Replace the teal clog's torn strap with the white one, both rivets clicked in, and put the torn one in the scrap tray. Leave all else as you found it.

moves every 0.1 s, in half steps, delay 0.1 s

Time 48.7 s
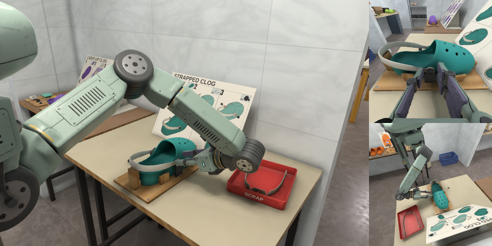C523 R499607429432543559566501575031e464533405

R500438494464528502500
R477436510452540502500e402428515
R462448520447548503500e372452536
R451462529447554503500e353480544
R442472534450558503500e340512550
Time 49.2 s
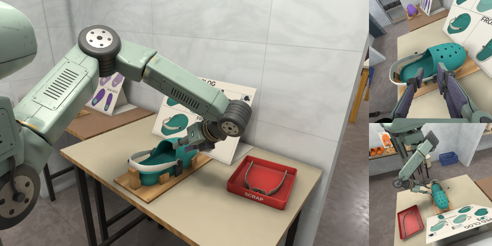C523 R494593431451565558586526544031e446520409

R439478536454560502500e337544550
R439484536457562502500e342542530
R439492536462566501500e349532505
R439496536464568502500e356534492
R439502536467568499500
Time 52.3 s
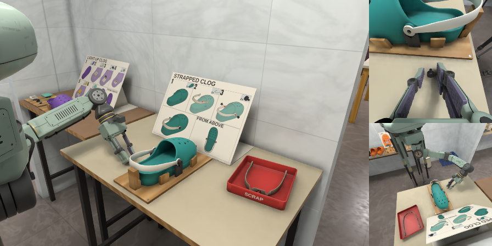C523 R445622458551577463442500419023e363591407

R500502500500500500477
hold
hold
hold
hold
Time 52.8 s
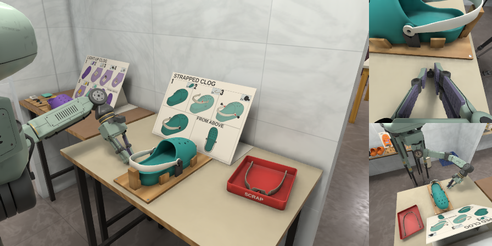C523 R445622457551577463442500419016e363591407

hold
hold
hold
R508480503496502495500
R519460507490502488500
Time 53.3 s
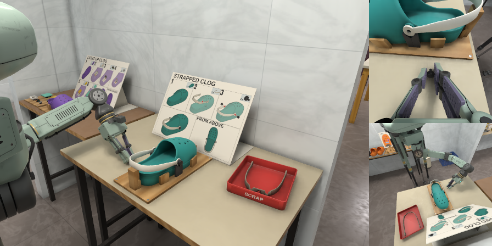C523 R445622457551577463441500419016e363591407

R536456514479504473500
R550466518470506462500
R552474518470506462500
R547480512475506468500
R541486502485502479500
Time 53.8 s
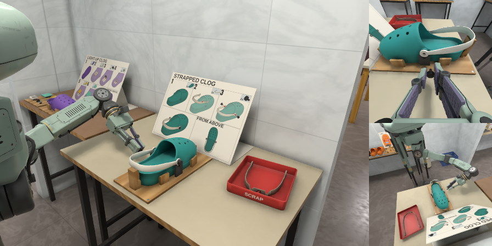C523 R455612461566554447438499422016e374593414

R530492492494500490500
R516496491
hold
R500500500
hold
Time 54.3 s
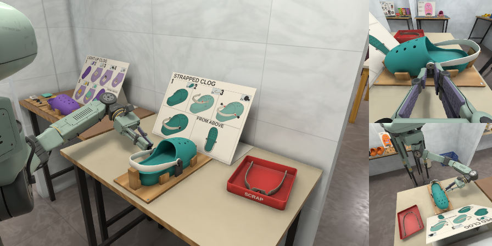C523 R461610461570543443437500423016e379596415

R502500499
R506502495
R511502491499498498500
R512500490
R512500490
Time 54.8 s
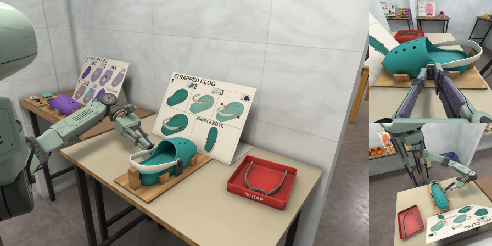C523 R463610459571542443437500422016e379598414

R511500491
R511500491
R509500492
R509502492
R508502493
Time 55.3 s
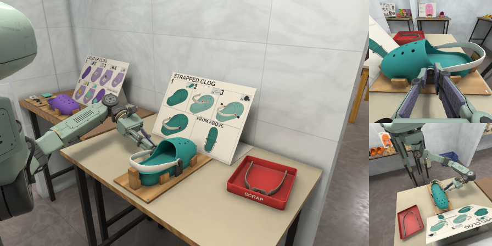C523 R466610457571542443437500422016e379599414

R508502493
hold
hold
R503502497
R498502501
R494502505
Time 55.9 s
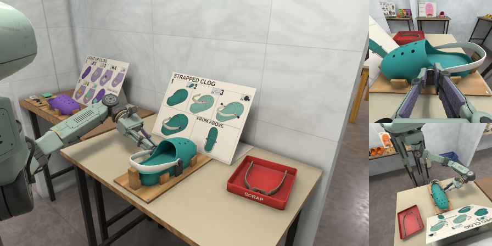C523 R466610457571542443437500422016e378599414

R492502507
R494502505
hold
hold
R498502501501500502515
R500502500
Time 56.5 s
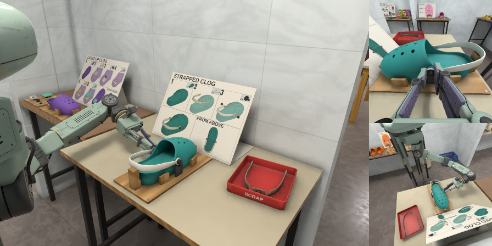C523 R465610457571541443437500422016e379599414

hold
hold
hold
hold
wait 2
R485490513
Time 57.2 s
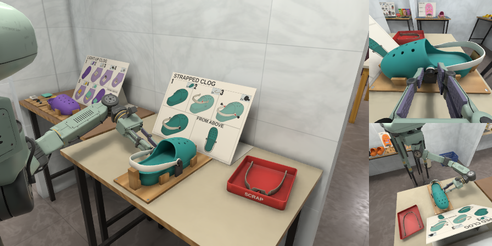C523 R465610457570542443437500422031e379598414

R468478525503500503529
R458458528508500509500
R460438524514500517500
R459418514520502523500
R463408503522502526500e472396508
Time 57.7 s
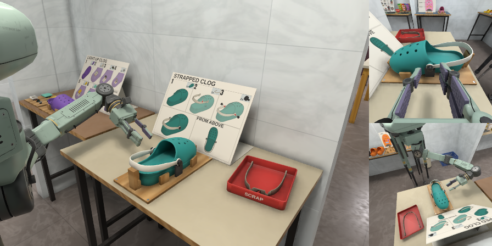C523 R457602463567550446437500422046e377589417

R468414496519502526500e473396499
R472422492515502521500e480412496
R482444492509502511500e489446496
R488464495504500505500e492462494
R496482498
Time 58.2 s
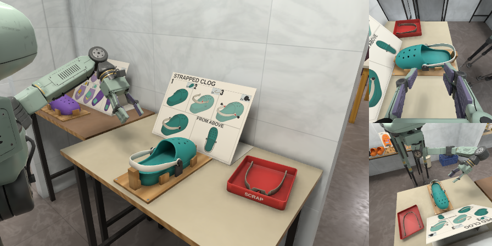C523 R449580462555570454436500423060e372566417

hold
hold
hold
hold
hold
